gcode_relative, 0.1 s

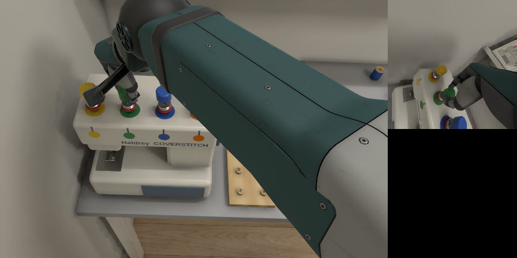R 646 -105 290, 2 -5 -100, 99 -14 3, 12, tips 11 27 124, 16 64 125, 7 44 67. Base. Camera 317 71 687, 38 -43 -82, -71 -71 4

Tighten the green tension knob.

G91 G1 X-0.4 Y0.1 Z-0.6 A4.8 B-1.7 C-6.6 S0.0
